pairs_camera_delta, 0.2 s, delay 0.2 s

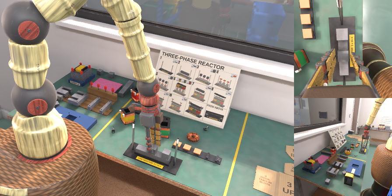R 25 194 1158, 7 86 51, -42 49 -76, 42. Base. Camera 878, 6 -83 -56

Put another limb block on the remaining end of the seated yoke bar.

position x=-10 y=-77 z=-42 rotation rx=+0.3 ry=-0.7 rz=+0.0 | base forward=+0 left=+0 turn_left=+0.0
